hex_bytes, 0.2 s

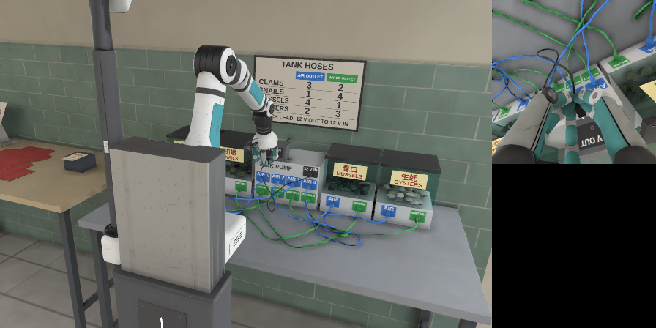R 96 528 1493, 11 96 27, 17 -29 94, 12, tips 0 -11 145, 10 -2 145, 12 10 146, -12 8 146, -5 -2 141. Base. Camera 751, 1 34 94, 100 -2 0

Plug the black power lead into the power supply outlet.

7F383D8877E18017E6FFF8007E681581C7F282281581D81F7E782581D7D77F8822800800800
